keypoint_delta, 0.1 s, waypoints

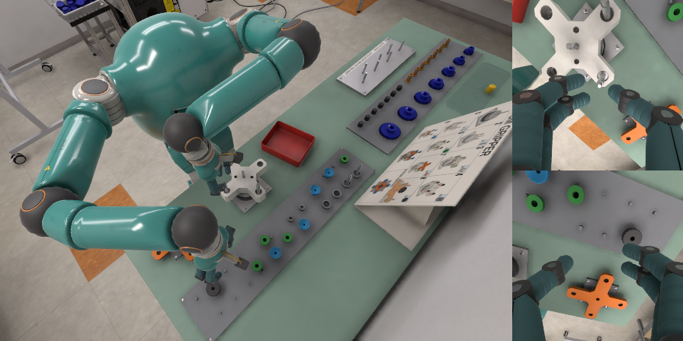R -114 627 123, 0 100 0, -43 1 -90, 55, tips 0 -37 146, 12 35 147, -12 35 147. L -119 595 319, 13 98 12, -6 13 -99, 22, tips 0 21 145, 12 -22 146, -12 -16 145. Base. Camera 756, -4 87 50, 100 5 0

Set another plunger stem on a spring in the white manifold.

R500499501503501504499501496t500500500i500500500m500500500 L561485509500502479501497521t500510501i500492500m500487501 B500500500
